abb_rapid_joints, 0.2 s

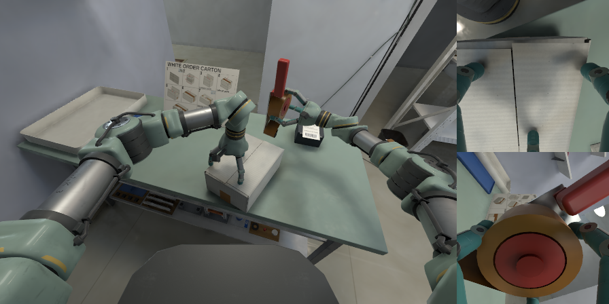R joints 66 38 -73 49 -18 51 119, 742 -210 245, 60 80 0, 68 -50 54, 99, tips 0 -60 147, 48 28 147, -49 28 147. L joints 80 7 -84 79 -143 118 115, 525 -12 130, 1 6 -100, 11 99 6, 130, tips 0 73 147, 64 -37 146, -64 -36 147. Torso joints 398. Base. Head 0 46. Camera 107 -2 634, 69 0 -72, 0 -100 0
T_ROB_R: MoveAbsJ [66.3,37.8,-72.8,49.5,-18.5,51.3,118.6], vmax, fine, tool0;
T_ROB_R: g_MoveTo 98.5;
T_ROB_R: Set_thumb [0.0,-60.2,146.5];
T_ROB_R: Set_index [47.6,27.8,146.8];
T_ROB_R: Set_middle [-48.9,28.1,146.7];
T_ROB_L: MoveAbsJ [79.9,6.6,-84.0,78.7,-142.5,117.9,115.1], vmax, fine, tool0;
T_ROB_L: g_MoveTo 130.3;
T_ROB_L: Set_thumb [0.0,72.7,146.7];
T_ROB_L: Set_index [63.7,-36.7,146.4];
T_ROB_L: Set_middle [-63.7,-36.2,147.0];
Set_torso [398.1];
Set_base [0.0,0.0,0.0];
Set_head [0.0,45.8];

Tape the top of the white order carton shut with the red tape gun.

T_ROB_R: MoveAbsJ [62.5,34.8,-71.4,43.9,-18.5,55.4,112.7], vmax, fine, tool0;
T_ROB_R: g_MoveTo 83.5;
T_ROB_R: Set_thumb [0.0,-22.3,140.2];
T_ROB_R: Set_index [2.7,0.0,129.9];
T_ROB_R: Set_middle [-1.8,-0.7,128.7];
T_ROB_L: MoveAbsJ [79.7,6.0,-85.2,77.9,-143.0,118.0,115.0], vmax, fine, tool0;
T_ROB_L: g_MoveTo 115.7;
T_ROB_L: Set_thumb [0.0,73.5,146.8];
T_ROB_L: Set_index [56.0,-33.8,148.4];
T_ROB_L: Set_middle [-56.6,-33.5,149.2];
Set_base [0.1,0.2,0.0];
Set_head [0.1,45.8];
